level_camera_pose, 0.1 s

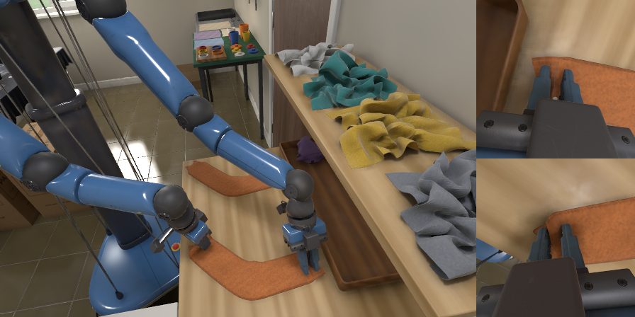R -154 651 409, 13 98 16, 78 0 -63, 19. L 131 648 325, 13 90 -42, -96 0 -29, 18. Base. Camera 668, -5 65 76, 100 8 0
R461663352513598516578500437019 L533662331513590458404500471018 B500500500

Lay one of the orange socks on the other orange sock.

R462663352513598517578501437014 L532662331513590458404500471009
